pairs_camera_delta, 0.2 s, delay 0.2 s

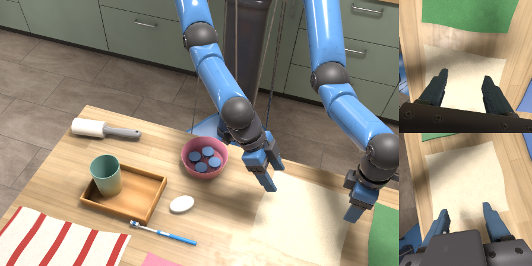R 194 114 1019, 48 72 51, -41 70 -59, 61. L 381 181 970, -1 64 77, -41 70 -59, 61. Camera 1863, 1 -64 -77

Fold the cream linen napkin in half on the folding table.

R: position x=+0 y=+24 z=+28 rotation rx=-0.1 ry=+0.0 rz=+0.0 | L: position x=+0 y=+24 z=+28
